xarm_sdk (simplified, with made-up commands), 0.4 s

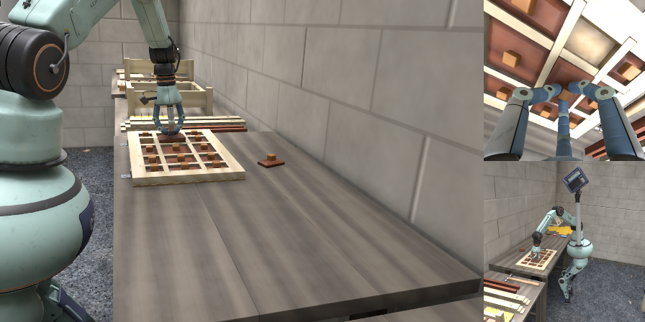R 290 500 55, 7 -5 -100, 1 100 -5, 14, tips 0 -13 144, 15 7 144, -15 7 144. Base. Camera 125 -785 388, 29 90 -32, 96 -29 4
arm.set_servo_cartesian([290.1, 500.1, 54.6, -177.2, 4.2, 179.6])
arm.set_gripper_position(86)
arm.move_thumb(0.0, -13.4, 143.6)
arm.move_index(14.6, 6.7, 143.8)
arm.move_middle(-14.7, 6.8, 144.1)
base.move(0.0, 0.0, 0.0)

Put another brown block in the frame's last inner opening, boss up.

arm.set_servo_cartesian([291.6, 498.0, 39.8, -181.8, 0.5, 179.4])
arm.set_gripper_position(0)
arm.move_thumb(0.0, -5.2, 139.6)
arm.move_index(-15.5, -0.3, 124.8)
arm.move_middle(15.3, -0.2, 125.1)
base.move(0.0, -0.1, 0.0)
